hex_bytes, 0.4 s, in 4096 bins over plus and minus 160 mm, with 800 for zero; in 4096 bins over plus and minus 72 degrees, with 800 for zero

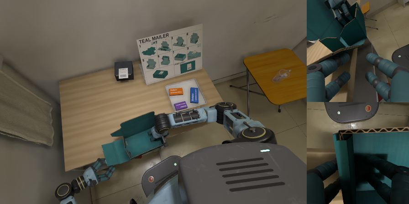R 16 884 206, -8 100 -3, -93 -8 -36, 30, tips 19 -24 131, 19 22 130, -19 23 131, -19 -24 131. L -235 864 47, 75 37 55, 32 53 -79, 26, tips 19 21 131, 19 -21 131, -19 -21 131, -19 21 131. Base. Camera 1701, -1 90 43, 100 1 0

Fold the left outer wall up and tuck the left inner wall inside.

800800800800800800B1D80080080080080E80680080080080080D7FA81D70283E78488CB2CC4D80080080080080B80D800800800800800800800800800
